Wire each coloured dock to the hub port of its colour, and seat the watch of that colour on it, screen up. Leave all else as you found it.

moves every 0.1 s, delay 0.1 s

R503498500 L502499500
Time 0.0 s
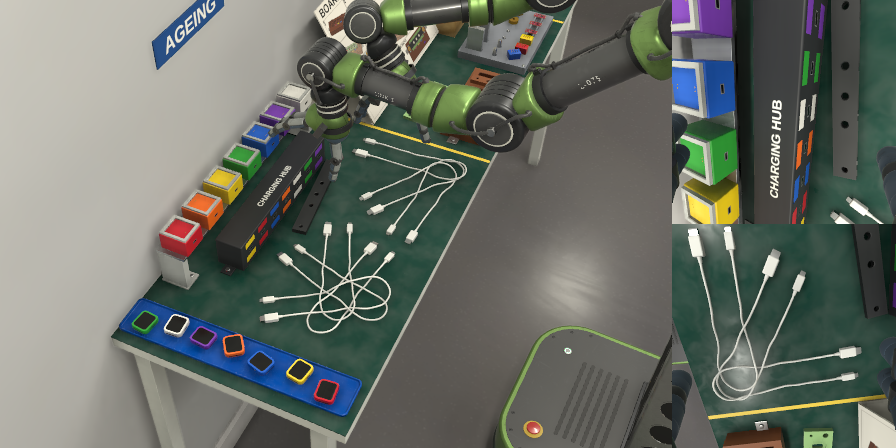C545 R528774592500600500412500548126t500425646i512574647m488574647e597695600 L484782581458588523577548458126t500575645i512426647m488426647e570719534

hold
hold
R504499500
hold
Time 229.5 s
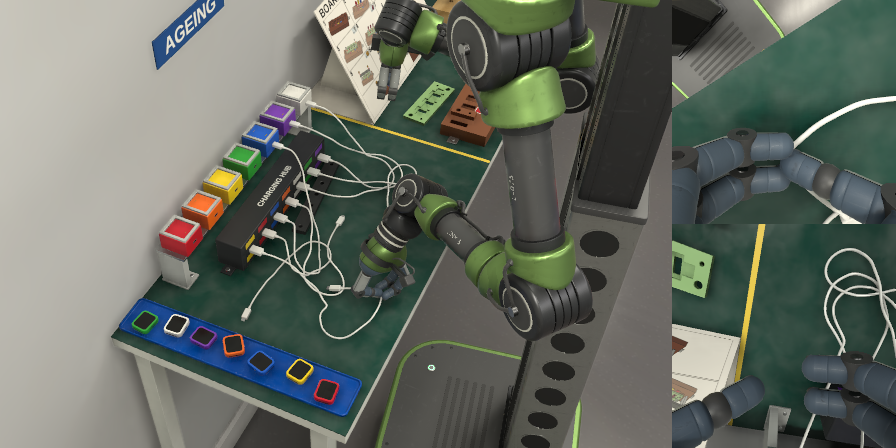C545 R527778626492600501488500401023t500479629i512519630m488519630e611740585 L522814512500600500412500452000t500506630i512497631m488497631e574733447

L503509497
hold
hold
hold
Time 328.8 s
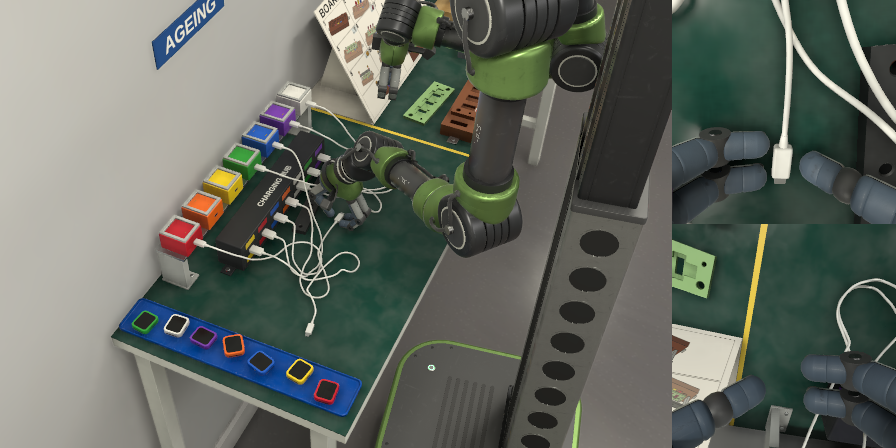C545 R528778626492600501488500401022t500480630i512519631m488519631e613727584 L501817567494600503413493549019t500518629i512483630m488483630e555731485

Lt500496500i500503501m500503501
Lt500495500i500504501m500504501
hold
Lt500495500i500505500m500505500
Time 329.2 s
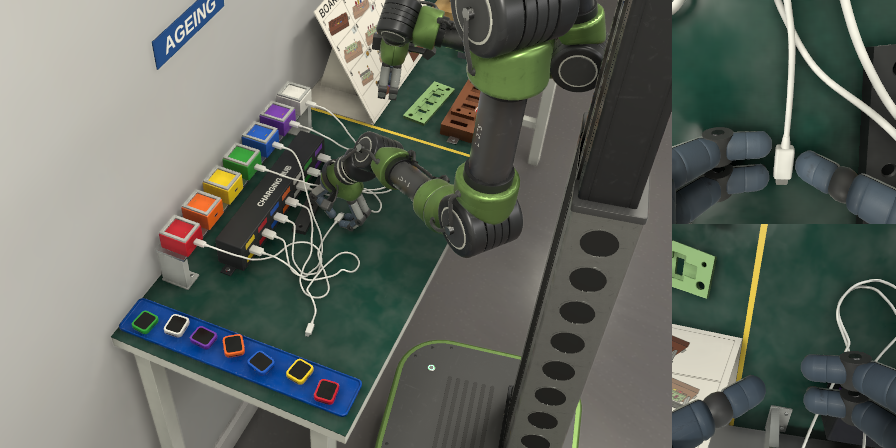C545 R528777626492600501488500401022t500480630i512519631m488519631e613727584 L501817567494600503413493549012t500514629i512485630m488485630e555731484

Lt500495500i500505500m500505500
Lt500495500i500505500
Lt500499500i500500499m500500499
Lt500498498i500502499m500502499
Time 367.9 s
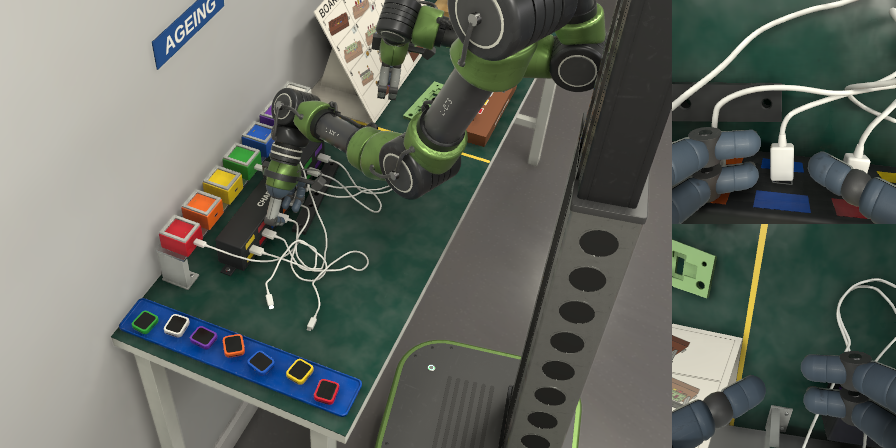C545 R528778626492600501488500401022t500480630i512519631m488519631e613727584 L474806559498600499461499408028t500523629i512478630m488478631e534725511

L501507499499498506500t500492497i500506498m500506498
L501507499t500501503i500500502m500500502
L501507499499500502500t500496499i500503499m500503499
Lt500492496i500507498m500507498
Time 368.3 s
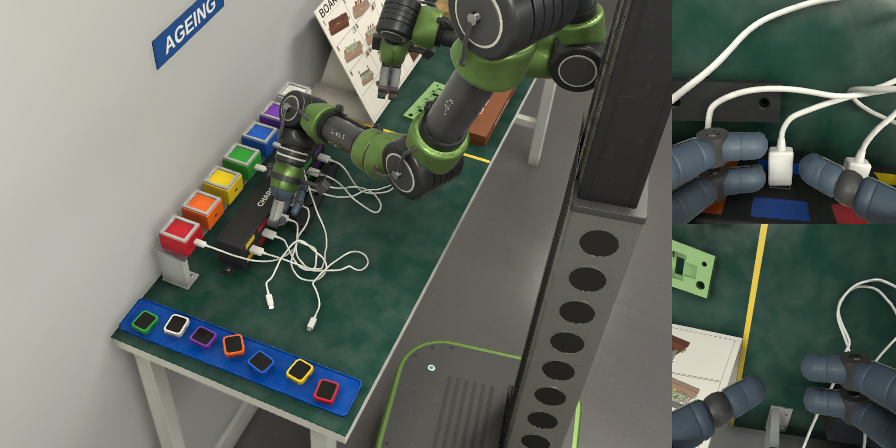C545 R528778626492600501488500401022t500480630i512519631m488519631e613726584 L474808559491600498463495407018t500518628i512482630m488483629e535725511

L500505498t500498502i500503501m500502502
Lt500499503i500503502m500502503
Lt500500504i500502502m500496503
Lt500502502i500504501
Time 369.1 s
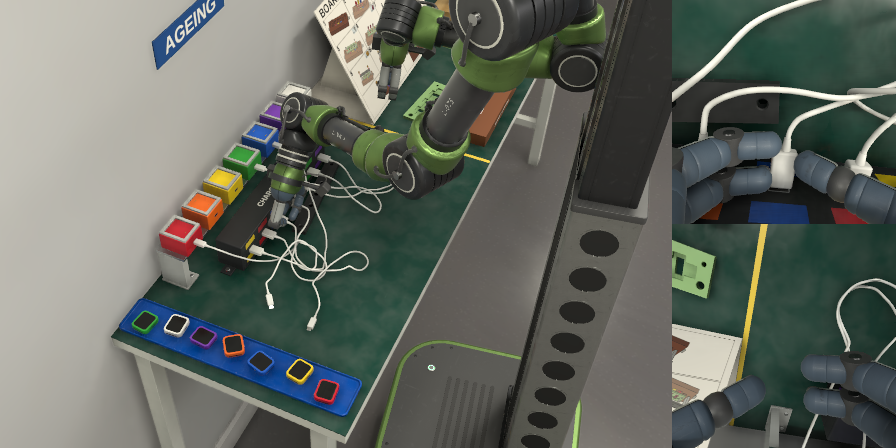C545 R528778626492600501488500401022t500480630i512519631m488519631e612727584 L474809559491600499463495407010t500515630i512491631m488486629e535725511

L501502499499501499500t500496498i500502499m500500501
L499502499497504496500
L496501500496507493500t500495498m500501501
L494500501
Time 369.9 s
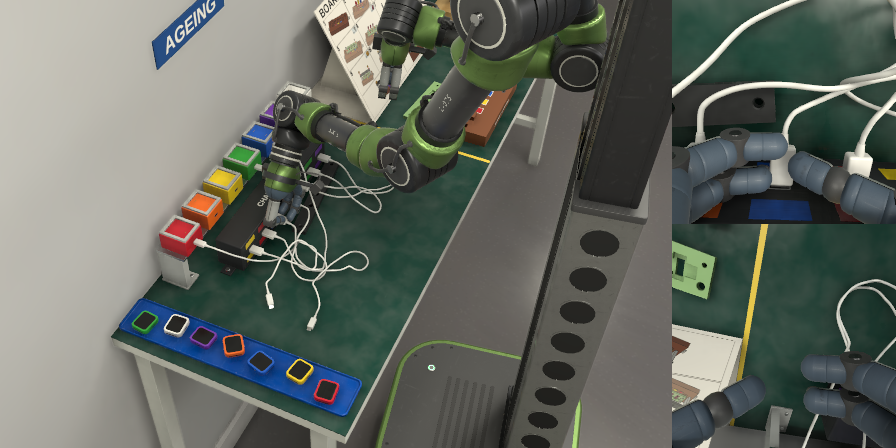C545 R528777626492600501488500401022t500480630i512519631m488519631e613727584 L473808559498600495456495410005t500511628i512493630m488486629e532724514

Li500502498
Lt500498499m500502500
Li500503498
Lm500503499
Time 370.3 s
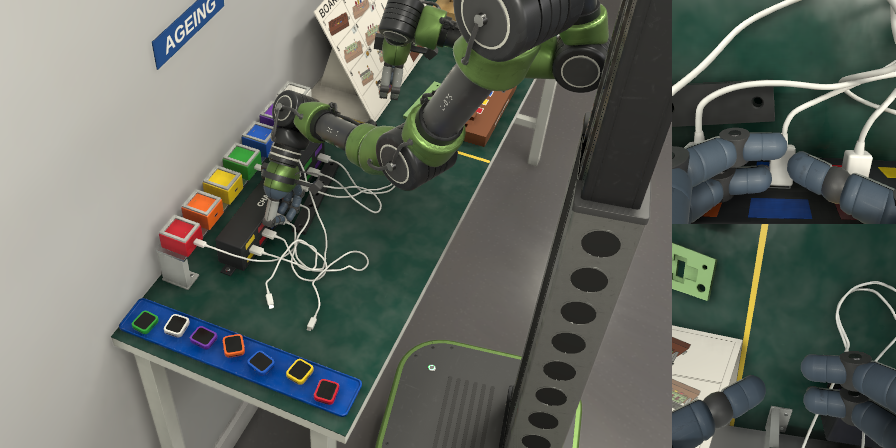C545 R529777626492600501488500401022t500480630i512519631m488519631e613727584 L473808559498600495456495410004t500510627i512493630m488486629e531724515

Lt500497499i500504498
L488500505m500504499
L486499506t500497498
L484499507t500496498i500505497m500505499
L482498508t500495498i500506497
L481498509t500495497m500506498
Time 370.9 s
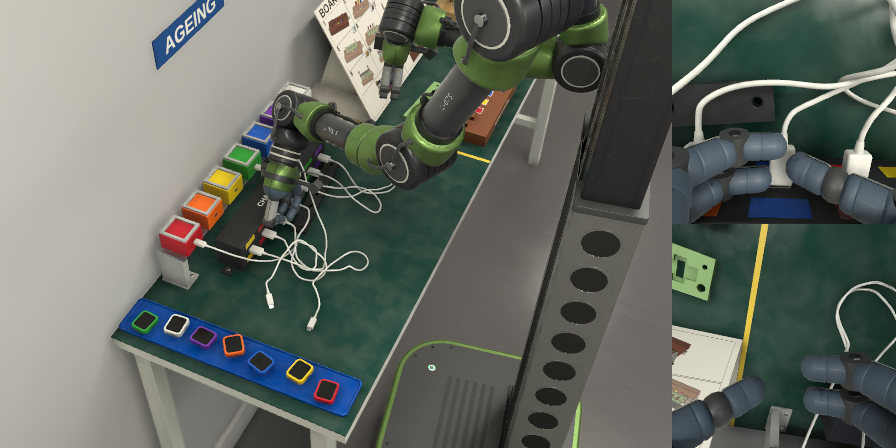C545 R529777626491600501488500401022t500480630i512519631m488519631e613727584 L473808559499600495456495410004t500510627i512493630m488486629e531723515

Lt500494497i500507497
Lt500494496i500507496m500507497
Lt500493496i500508496m500508497
hold
hold
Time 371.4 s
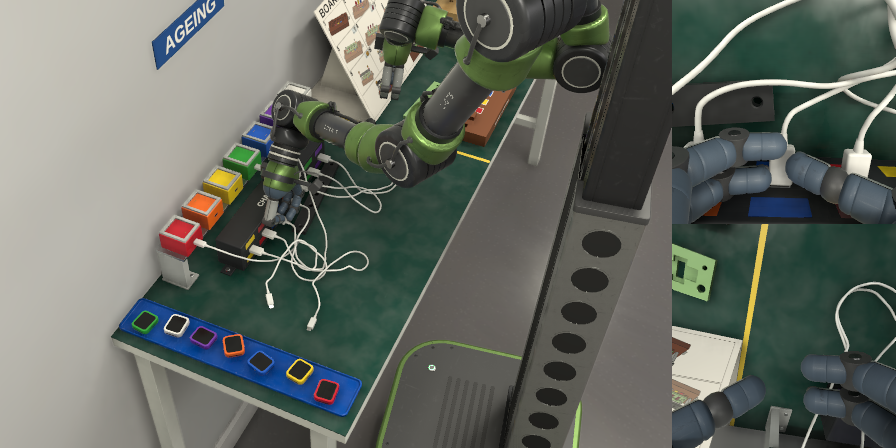C545 R529777626491600501488500401022t500480630i512519631m488519631e612727584 L473808559499600494456495411004t500510627i512493630m488486629e530723516

L487499506t500492495i500509495m500509497
L492499503t500493496i500507496m500507497
L496500501t500498499i500502499m500502499
L498500500t500501500i500499500m500499500
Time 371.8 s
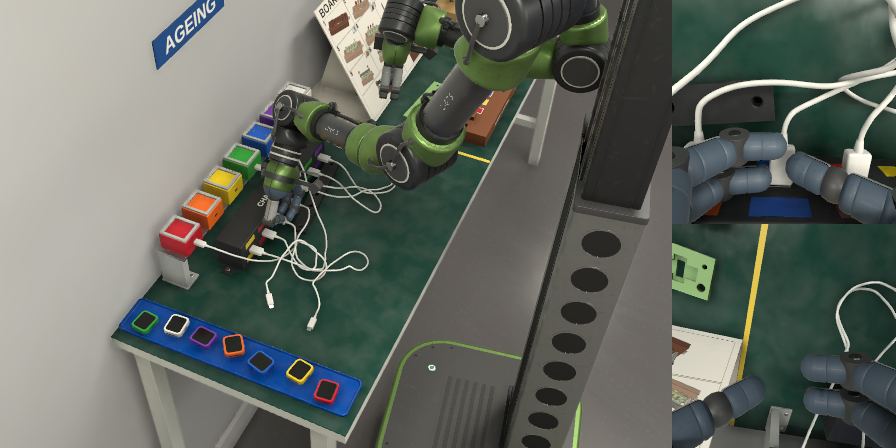C545 R528777626492600501488500401022t500480630i512519631m488519631e612727584 L473808559498600495456495410003t500510627i512494630m488485629e532724514

L499500500t500503500i500497500m500498500
L499499500t500504500i500495500m500496500
L500498500t500505501i500494501m500495501
L501495499t500507502i500486502m500492502
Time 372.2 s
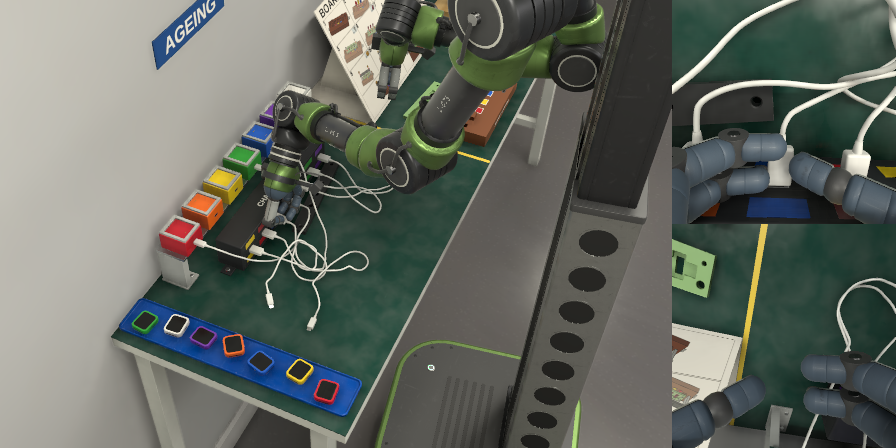C545 R527778626492600501488500401022t500480630i512519631m488519631e612727584 L473808558498600495456495410009t500513627i512492629m488483629e532724513

L504492498500499496500t500506502i500485502m500491502
L508491496500499491500t500505502i500486502m500492502
L512492493498499487500i500496500m500498500
L515496490497500484500i500502500m500503500
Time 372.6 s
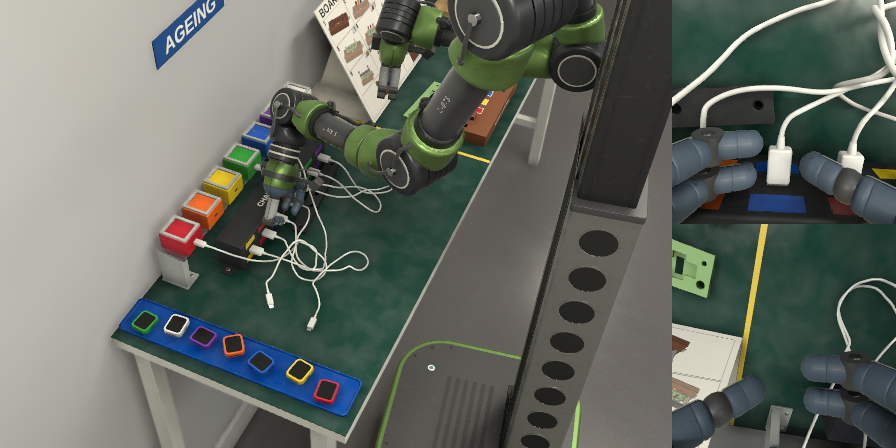C545 R527778627492600501488500401022t500480630i512519631m488519631e612727584 L475806557505600495457498410026t500519629i512477631m488475631e532724513

L514501489496500485500m500506500
L512505490495500487500
L508505494
L504503497498500496500
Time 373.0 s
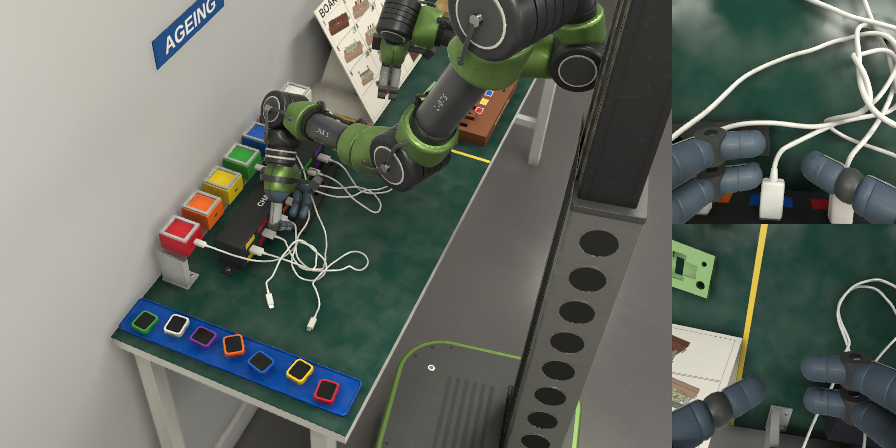C545 R528778626492600501488500401022t500480630i512519631m488519631e613727584 L480807554521597490457500410022t500520629i512481631m488481631e529723515

hold
hold
hold
L500502498
L499505498
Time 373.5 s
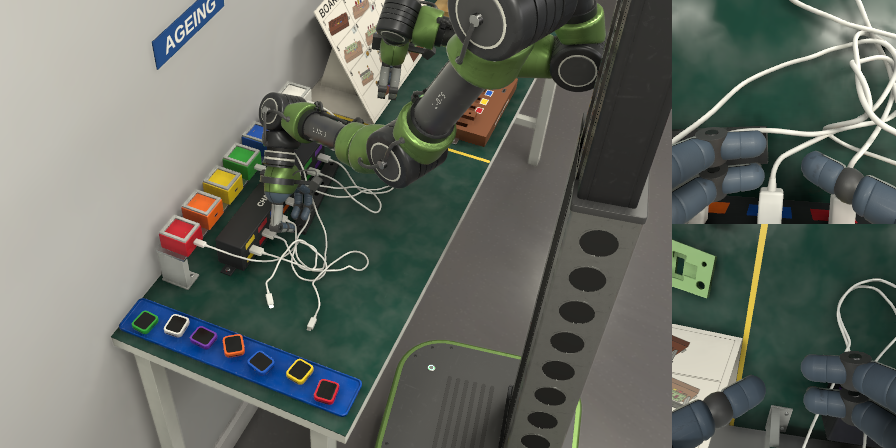C545 R528778626492600501488500401022t500480630i512519631m488519631e613726584 L480808554522597490457500410022t500520629i512481631m488481631e529723515

L497505499
L495503501
L493500502
L492499503
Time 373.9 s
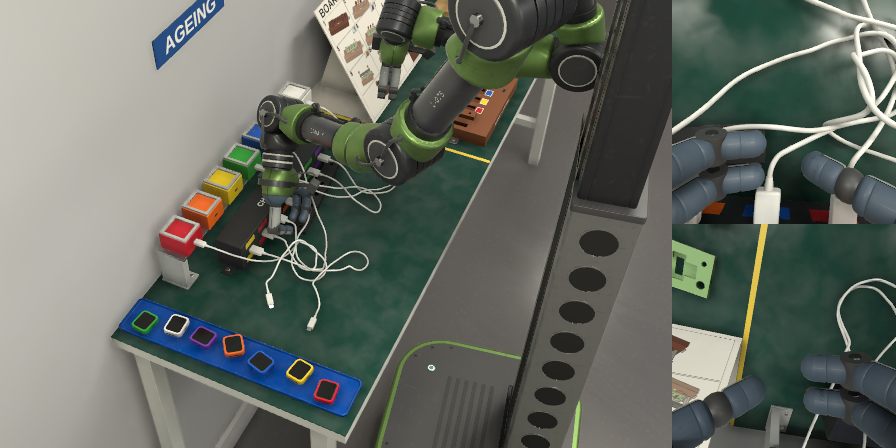C545 R528778626492600501488500401022t500480630i512519631m488519631e613727584 L478809554522597490457500410022t500520629i512481631m488481631e527722517

L491498503
L490498504
L490498504
Lm500503498
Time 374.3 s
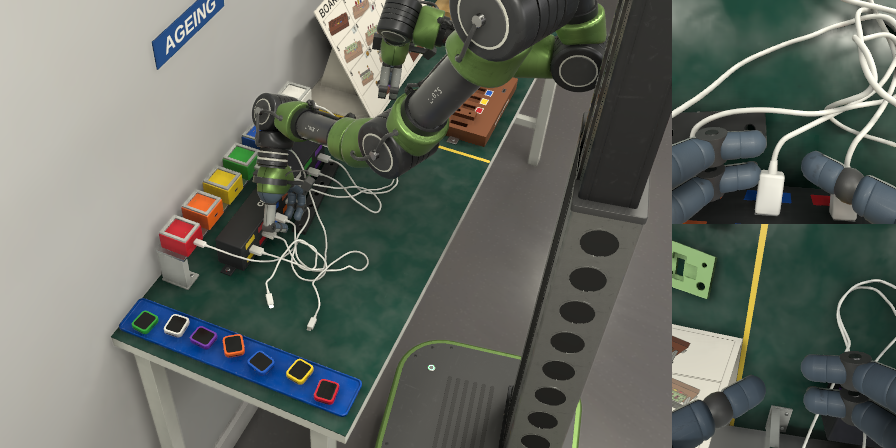C545 R528778626492600501488500401022t500480630i512519631m488519631e613727584 L475808556522597490457500410023t500520629i512481631m488479632e524720519

hold
Lm500504498
Lm500504498
L501499498m500505498
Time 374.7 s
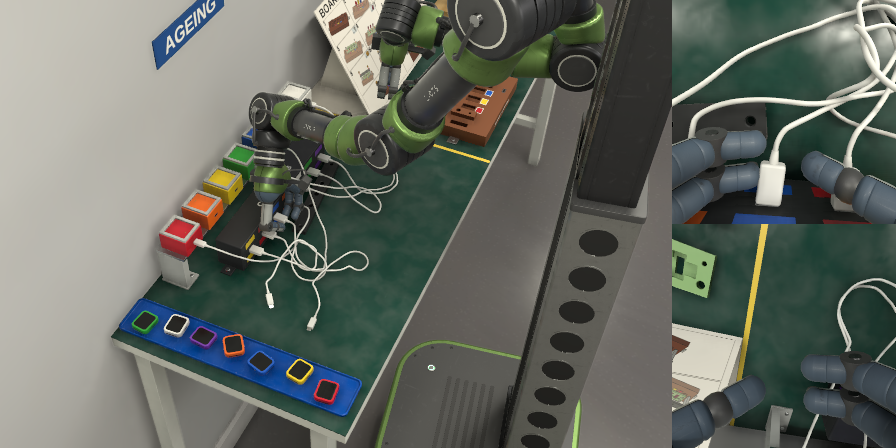C545 R528778627492600501488500401022t500480630i512519631m488519631e613726584 L475808556522597490457500410023t500520629i512481631m488479631e524720519

hold
Lm500505498
L501499499
L501498500
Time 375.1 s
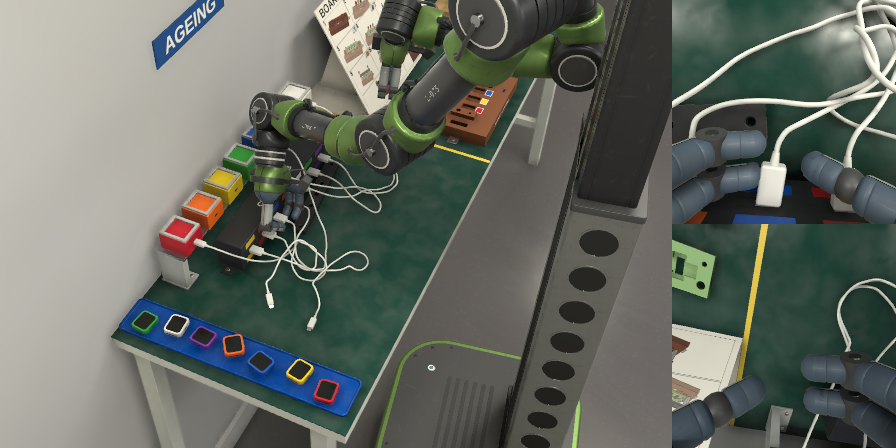C545 R528778627492600501488500401022t500480630i512519631m488519631e613727584 L475808556522597489457500410022t500520629i512481631m488480631e524720519

L502494501m500505498
L502486500501500502500
L502478498503499505500m500505497
L502472493505495510500m500504498
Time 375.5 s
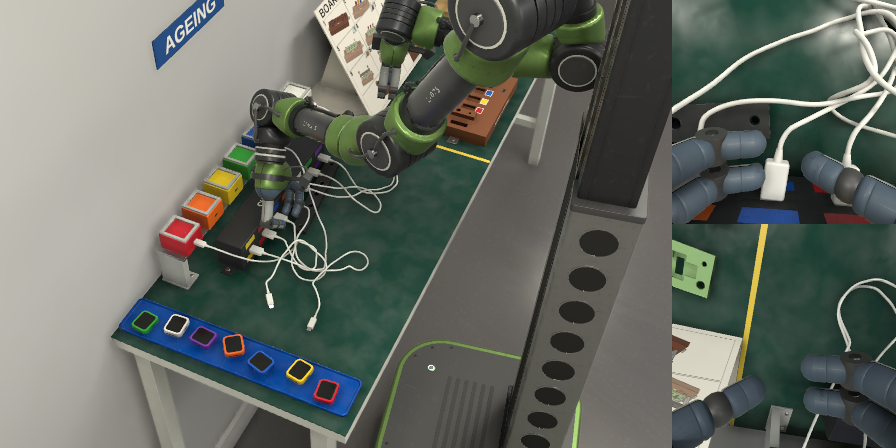C545 R528778627492600501488500401022t500480630i512519631m488519631e613726584 L475805556520598491457500410021t500520629i512481631m488483629e526721517

L502470484505488513500i500501500m500500501
L500471470505476515500m500498502
L498476458505465516500m500497502
L496485451508460515500i500501500
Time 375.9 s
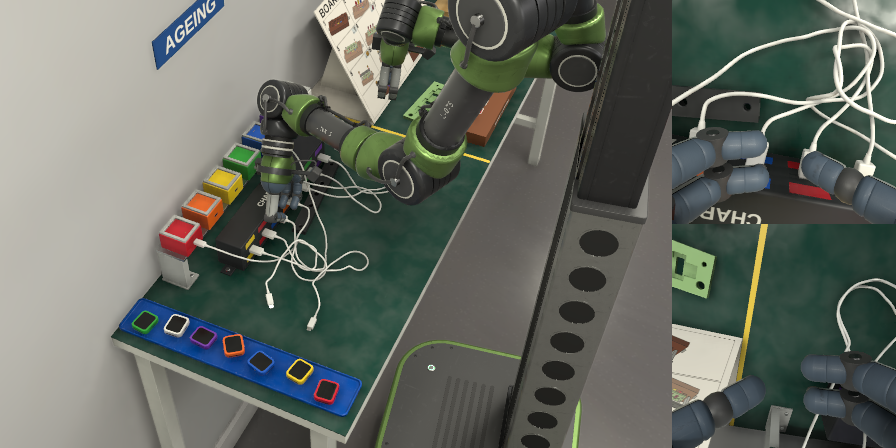C545 R528778626492600501488500401022t500480630i512519631m488519631e613726584 L474795547502600500484501401021t500520629i512481631m488483630e535727505

L495492450511458514500
L495497450514456513500
L495498452515453512500
L495500455516450509500
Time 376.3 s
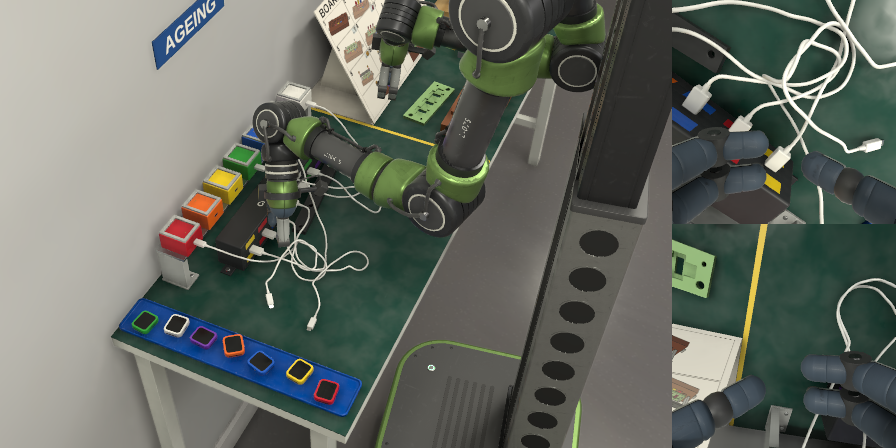C545 R528778626492600501488500401022t500480630i512519631m488519631e613727584 L472794533486598512527515405021t500520629i512482631m488482631e545730493

L495502459516447505500
L495507463517444499500
L495512467518443494500
L496517470519444488500
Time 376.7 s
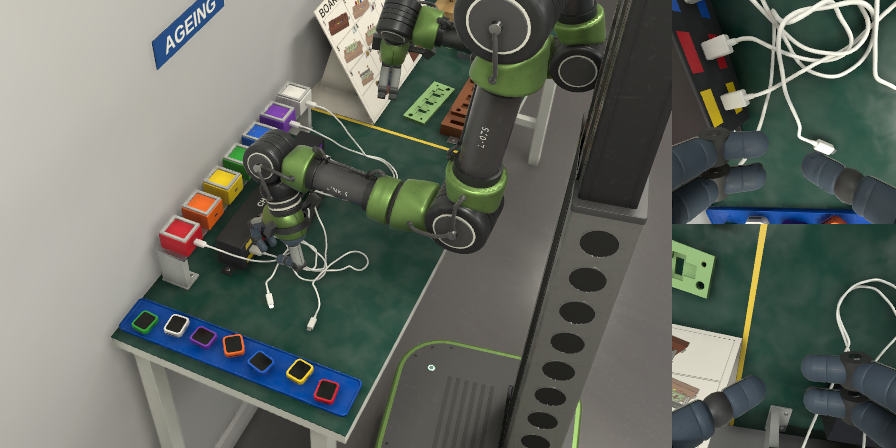C545 R528778626492600501488500401022t500480630i512519631m488519631e612727584 L470795520475595518576531443021t500520629i512482631m488482631e550731488

L497520473519447484500
L497521477519453481500
L498523480519460480500
L499525484520467479500
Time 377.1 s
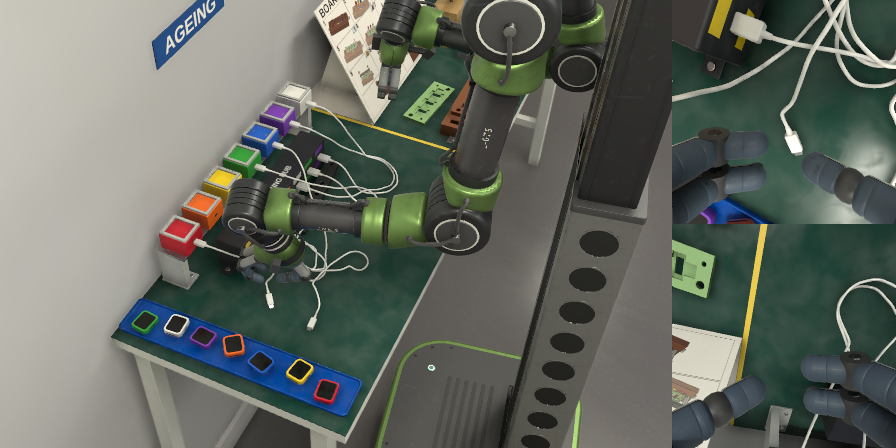C545 R528778626492600501488500401022t500480630i512519631m488519631e613727584 L469804512483595528599516506021t500520629i512482631m488482631e546731487

L500524487519474482500
L500517492514484488500
L501508496
hold
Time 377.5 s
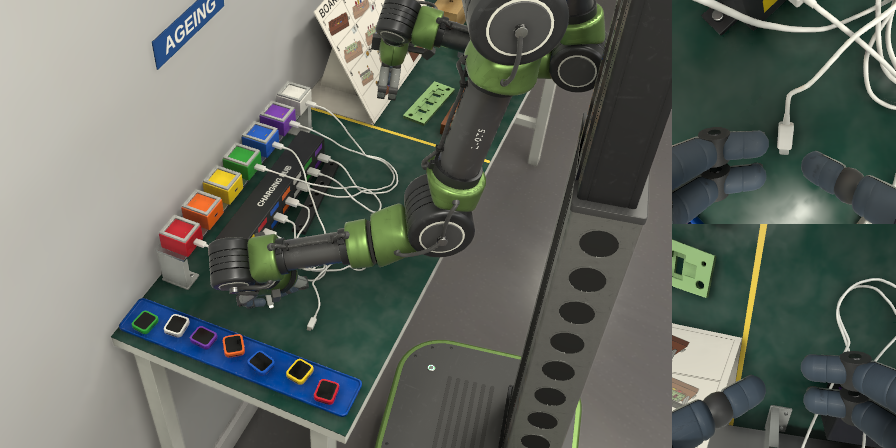C545 R527778626492600501488500401022t500480630i512519631m488519631e613727584 L468809509490591540597500525021t500520629i512482631m488482631e539730485

hold
hold
hold
hold
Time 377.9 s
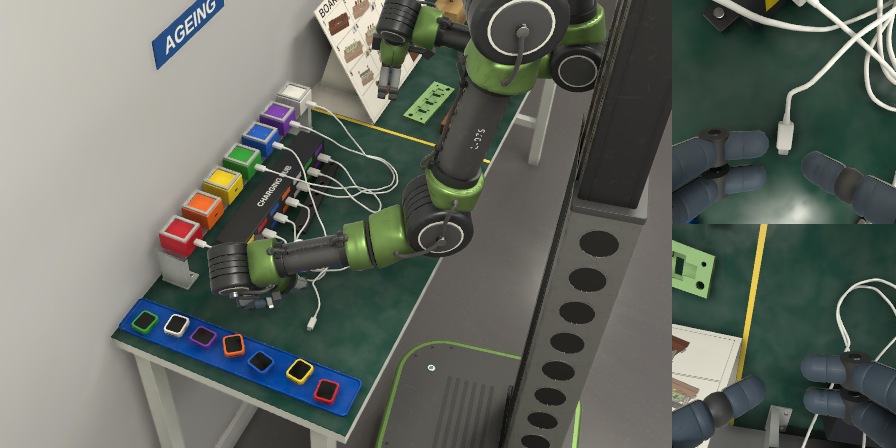C545 R528778626492600501488500401022t500480630i512519631m488519631e613727584 L469809509490591540597500525021t500520629i512482631m488482631e539730485

L500505506500500499500t500499500i500501500m500501500
L499510512501500498500
L499514513
L499514510
L500512505
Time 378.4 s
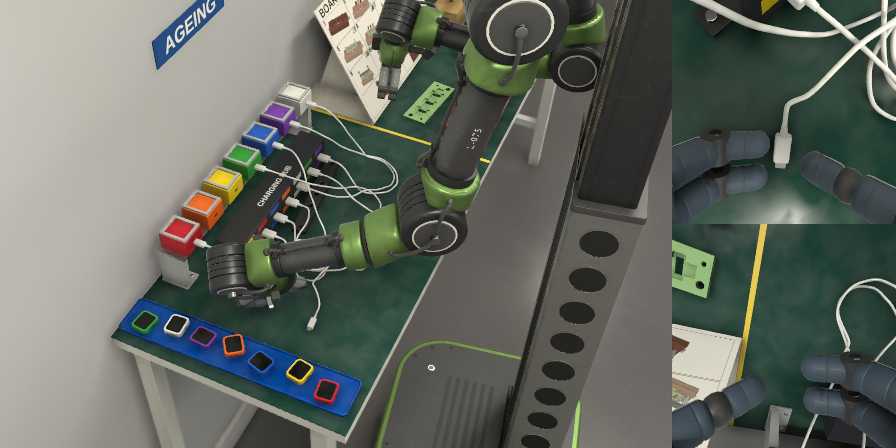C545 R527778626492600501488500401022t500480630i512519631m488519631e613727584 L468813513491591540597498525019t500519629i512483631m488483631e535729486

L500509503
hold
hold
hold
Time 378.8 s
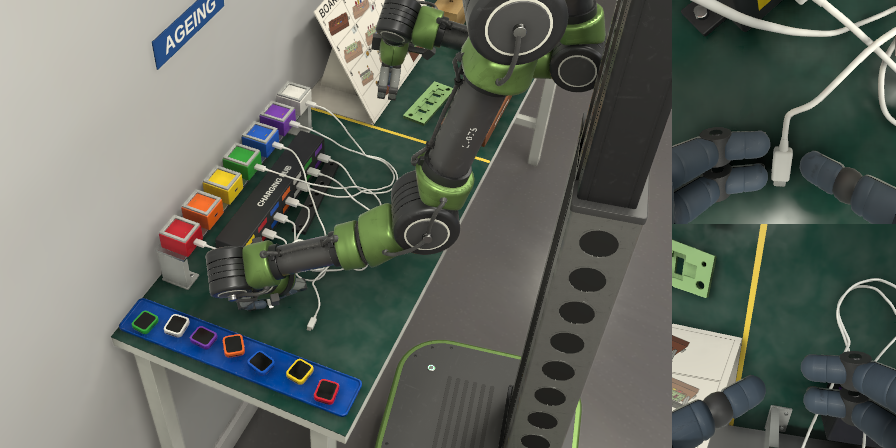C545 R528777626492600501488500401022t500480630i512519631m488519631e613726584 L468815514491591540597498525019t500519629i512483630m488483630e534729486

Lt500496500i500504500m500503501
Lt500495500i500505500m500504501
Lt500495500i500505500m500504501
Lt500495500i500505500m500505500
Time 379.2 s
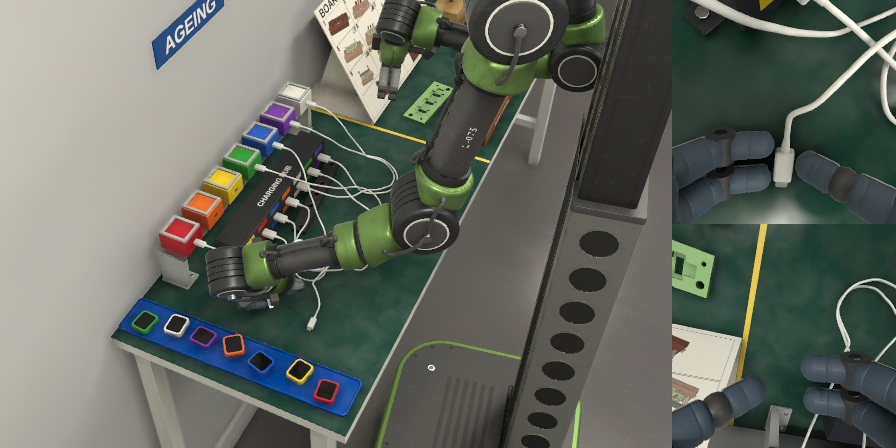C545 R527778626492600501488500401022t500480630i512519631m488519631e613727584 L468815514491591540597498525011t500514629i512487631m488486630e534729486

Lt500495500i500505500m500505500
Lt500501500i500505500m500502500
Lt500499499i500501499
Lt500497497i500502498m500502499
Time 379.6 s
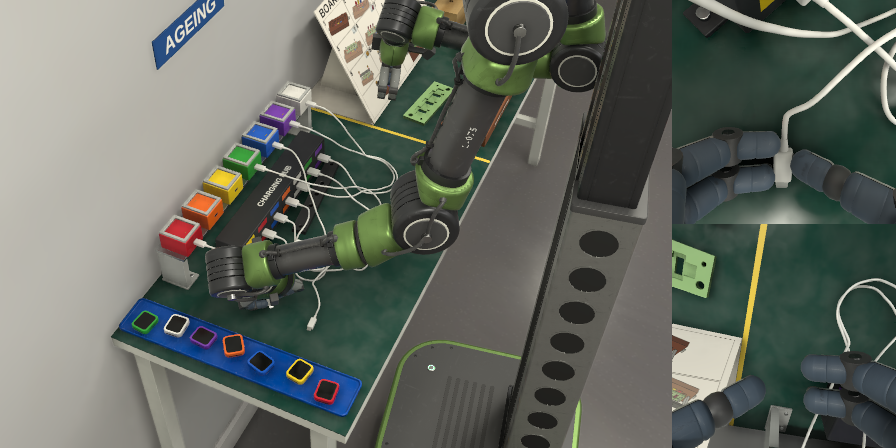C545 R528778626492600501488500401022t500480630i512519631m488519631e613727584 L468815514491591540597498525008t500514630i512490631m488488631e534729486

Lt500495497i500501498
hold
Li500502499
Lt500497499i500503499
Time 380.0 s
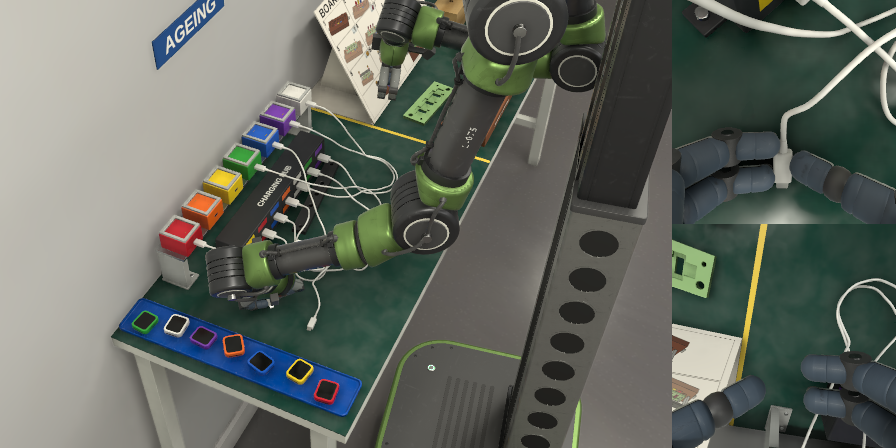C545 R528778626492600501488500401022t500480630i512519631m488519631e613727584 L468815514491591540597498525007t500512629i512489630m488488630e534729486

Lm500503499
hold
hold
L501495500499501500500t500496498
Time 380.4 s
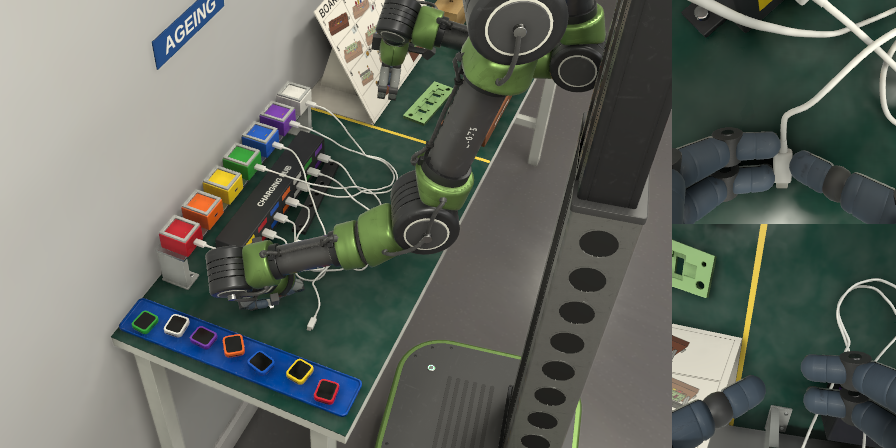C545 R528778626492600501488500401022t500480630i512519631m488519631e613727584 L468815514491591540597498525007t500512629i512489631m488488630e534729486

L501489500497503500500i500503498
L500480500494507502500
L499474500491511506500
L498471501489515512500t500498499i500502499m500502499
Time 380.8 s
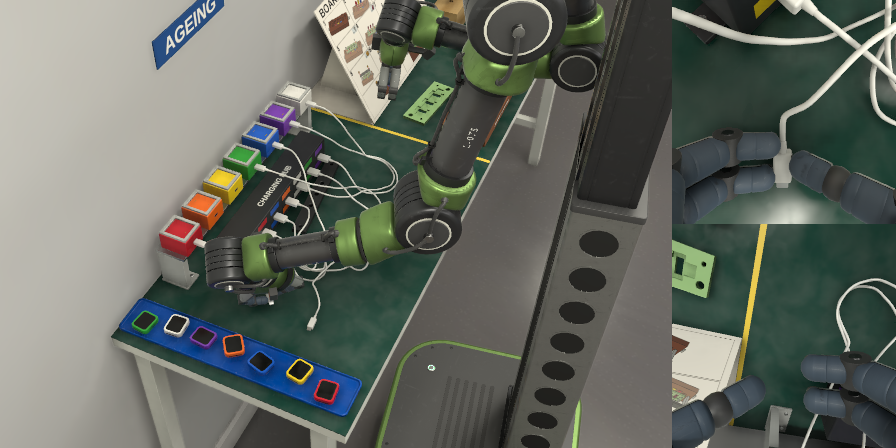C545 R528778626492600501488500401022t500480630i512519631m488519631e613727584 L468810514492593536598501519006t500512629i512489630m488488630e536729487

L498471502488516516500
L498478501491512513500
hold
hold
